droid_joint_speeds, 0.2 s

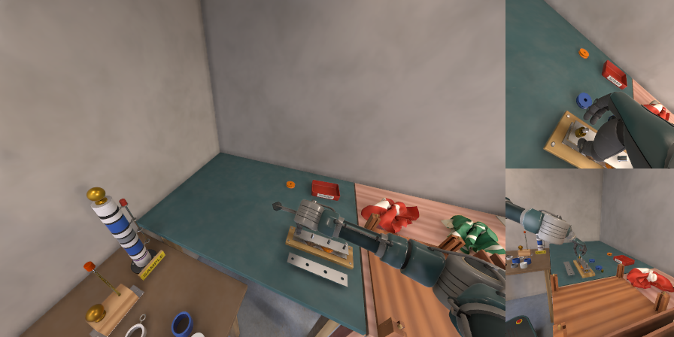R joints 58 50 -75 105 31 -79 83, 568 -204 864, 0 0 -100, 91 -42 0, 32, tips 15 23 125, 24 70 125, 6 70 125, -10 40 66, -22 39 60. Torso joints 714. Base. Camera 141 -6 1453, 82 -1 -57, -2 -100 0

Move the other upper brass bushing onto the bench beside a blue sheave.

[0.00, -0.02, -0.17, -0.08, -0.08, 0.14, 0.11, 0.68, 0.000, -0.006, 0.003, 0.000, 0.009, 0.002, 0.000, 0.000, 0.000, 0.000, 0.000, 0.000, 0.000, 0.000, 0.000, -0.001, 0.000, 0.000, 0.00]
